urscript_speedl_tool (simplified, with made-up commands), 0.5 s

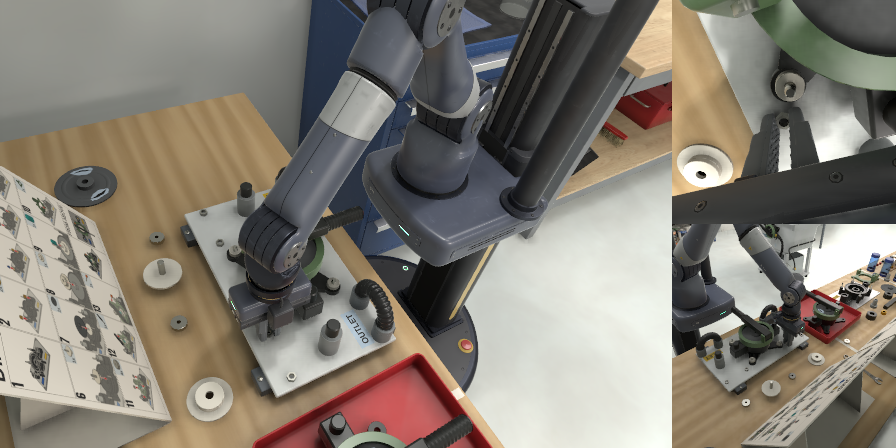R -13 726 422, 0 100 -1, 87 0 50, 12. Base. Camera 740, 10 74 67, 99 -13 0

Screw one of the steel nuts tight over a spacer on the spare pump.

speedl(in_tool([0.006, 0.002, -0.072, 0.00, 0.00, -0.30]), a=5)
rq_move(235)
set_base([0.000, 0.000, 0.000])
